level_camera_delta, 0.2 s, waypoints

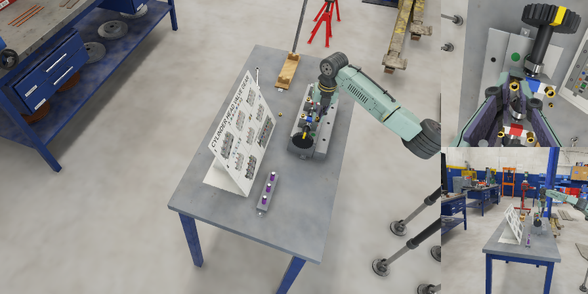R 361 924 846, 0 100 0, -99 0 14, 13. Base. Camera 1107, -2 80 60, 100 3 0

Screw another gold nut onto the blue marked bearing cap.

R500500500500533500495 B500500500
